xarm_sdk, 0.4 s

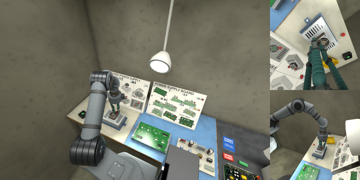R 375 -427 106, 0 1 -100, -5 100 1, 30. Base. Camera -25 91 887, 32 -69 -65, -91 -42 0
arm.set_servo_cartesian([375.1, -426.5, 105.8, 179.6, 0.1, -177.1])
arm.set_gripper_position(200)
base.move(0.0, 0.0, 0.0)

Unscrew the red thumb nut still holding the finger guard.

arm.set_servo_cartesian([375.3, -426.5, 105.8, 179.6, 0.3, -222.6])
base.move(-0.1, 0.0, 0.0)
